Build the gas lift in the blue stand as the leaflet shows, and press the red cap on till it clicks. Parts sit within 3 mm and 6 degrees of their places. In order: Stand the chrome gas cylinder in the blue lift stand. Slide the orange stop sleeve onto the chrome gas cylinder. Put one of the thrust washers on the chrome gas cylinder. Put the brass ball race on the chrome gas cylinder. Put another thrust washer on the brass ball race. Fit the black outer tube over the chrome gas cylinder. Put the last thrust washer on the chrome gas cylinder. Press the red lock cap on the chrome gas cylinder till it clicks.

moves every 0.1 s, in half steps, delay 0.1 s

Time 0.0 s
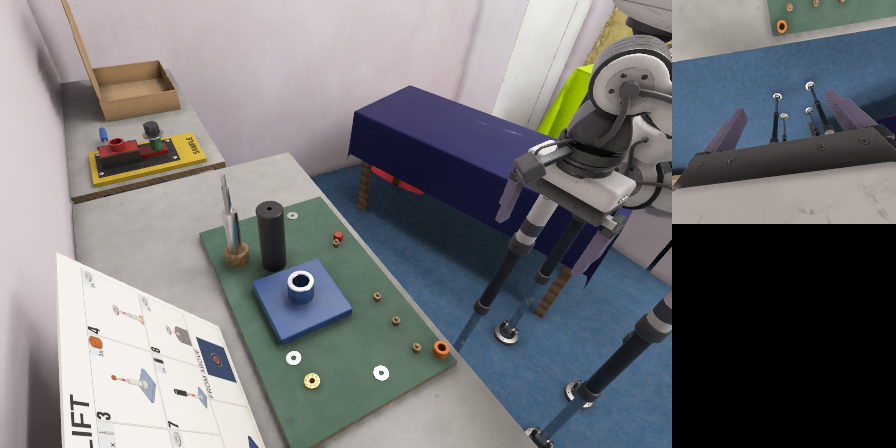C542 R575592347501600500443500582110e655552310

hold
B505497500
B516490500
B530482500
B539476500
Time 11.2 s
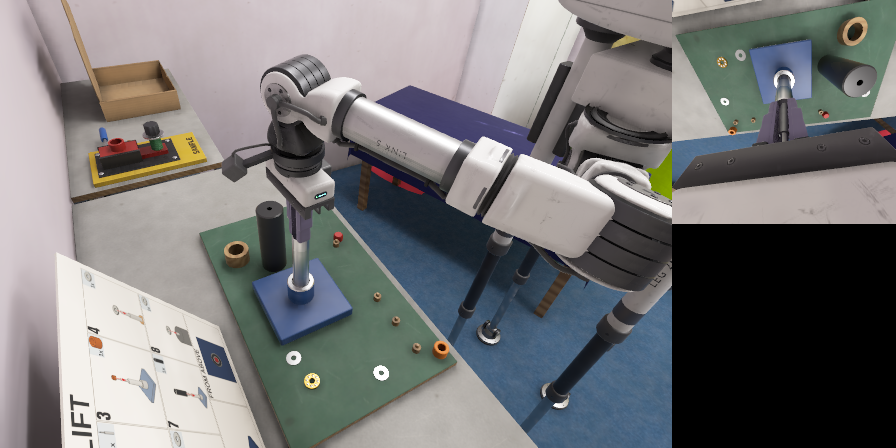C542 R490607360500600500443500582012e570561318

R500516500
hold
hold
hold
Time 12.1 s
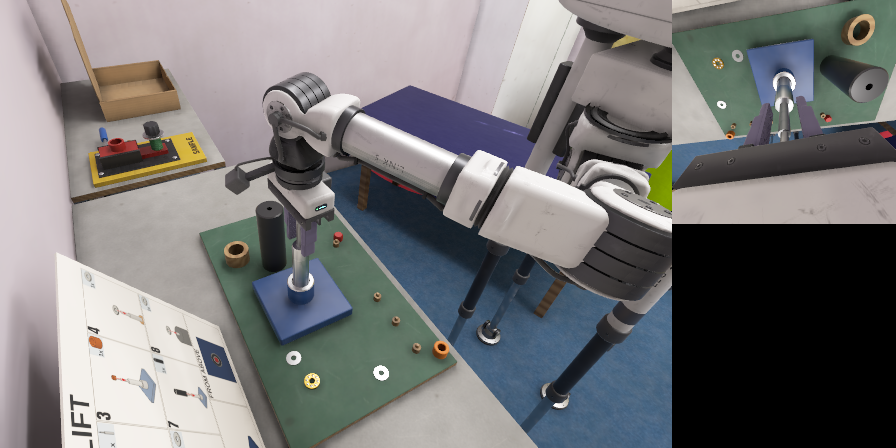C542 R491610360500600500443500582035e570562318

hold
hold
hold
hold
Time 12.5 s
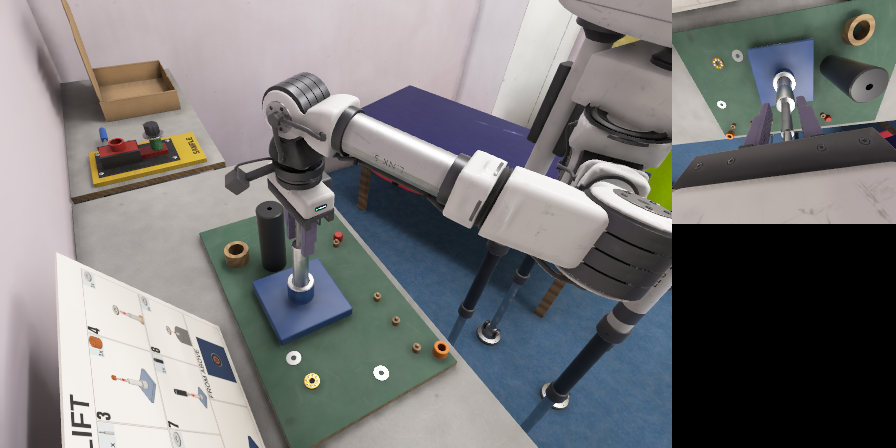C542 R491610360500600500443500582035e570562318

hold
hold
hold
hold
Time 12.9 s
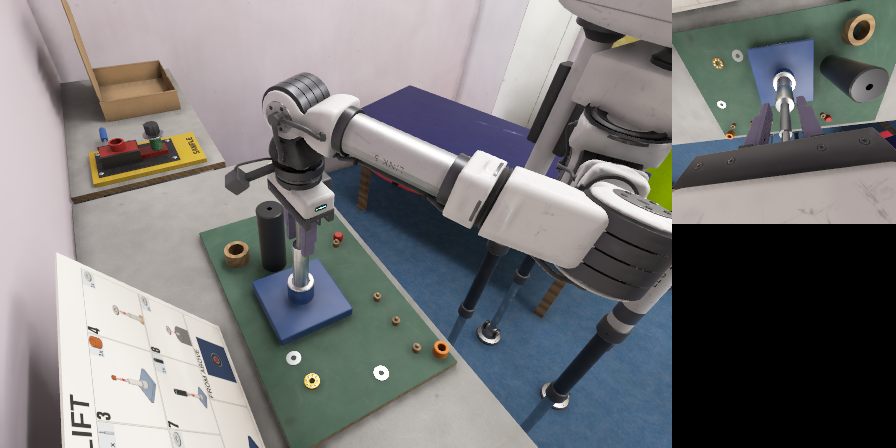C542 R491610360500600500443500582035e570562318

R500496500
R500478500
R500456500
R500434500
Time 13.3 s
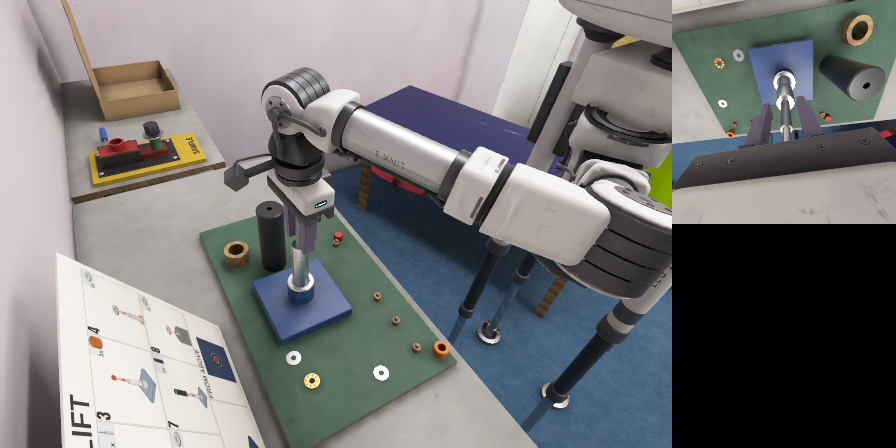C542 R491606360500600500443500582035e570560318

R500424500
R500424500
R504434499500500500503e505464515
R519452494
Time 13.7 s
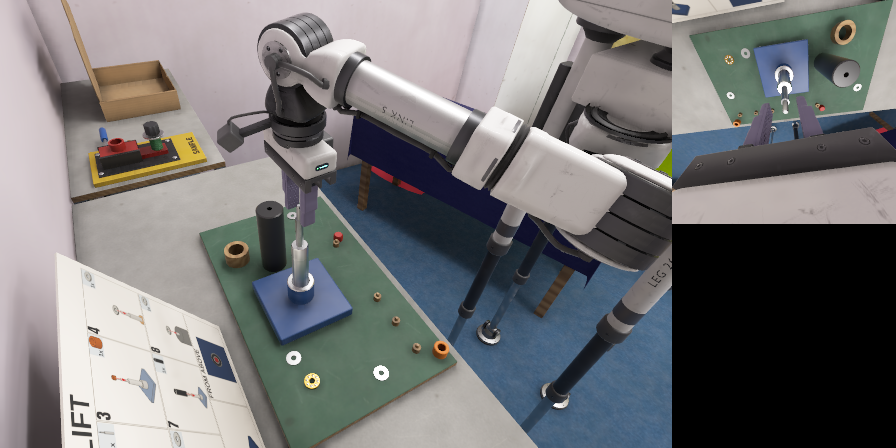C542 R491591360500600500443500582035e570553322

R541468483
R569482472
R592488465
R605492460
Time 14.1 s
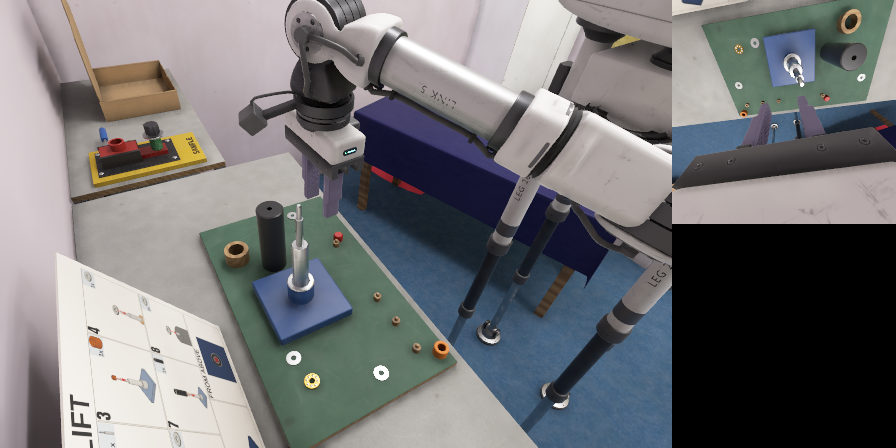C542 R501586356500600500443500582038e578550318

R607496460498500501500
R607502460
R605510460e606514470
R602524459e605524475
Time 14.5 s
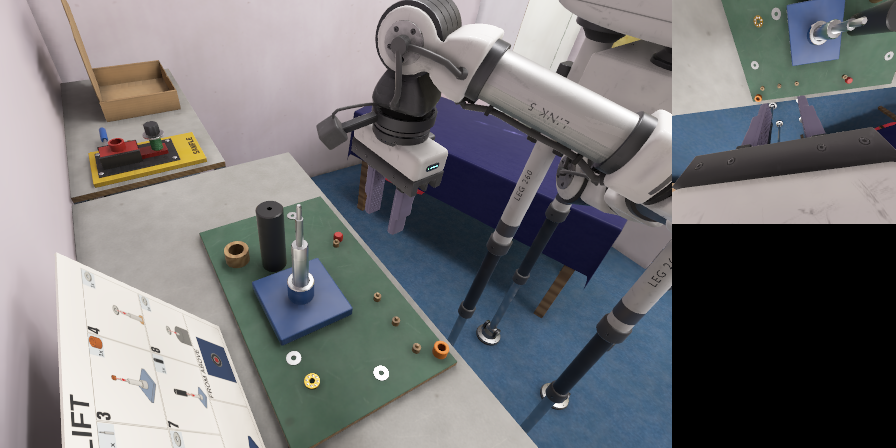C542 R522586348499600500443500582038e599552310

R597542463e602536478
R585564469
R571580473
R554594479
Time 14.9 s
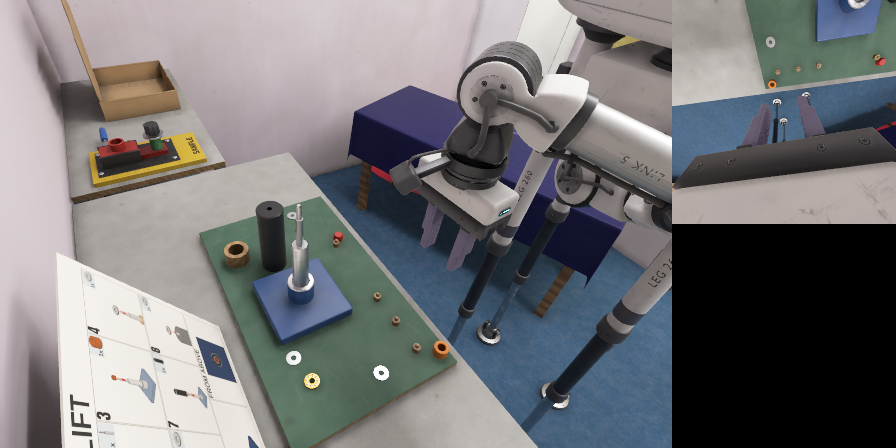C542 R541596340499600500443499582038e620559305

R541602483
R529608486
R522608491e530554495
R513606494e520548496
